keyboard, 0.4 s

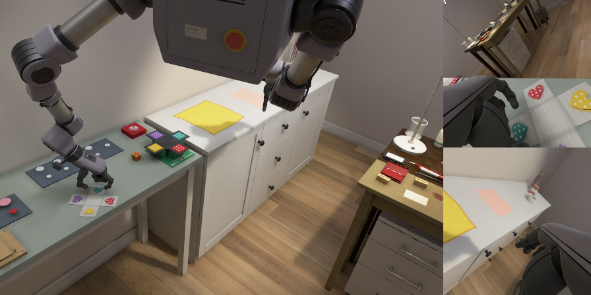R 270 677 1396, 0 100 0, 36 0 93, 96, tips 15 -12 123, 26 105 124, 5 106 125, -16 106 122, -40 102 103. L -360 851 960, 0 100 0, -99 0 -17, 34, tips 16 -13 112, 24 -80 113, 5 -43 74, -11 -40 66, -27 -38 60. Base. Camera 872, 5 55 83, 100 -10 0

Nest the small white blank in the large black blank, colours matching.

L> d1 f19 w1
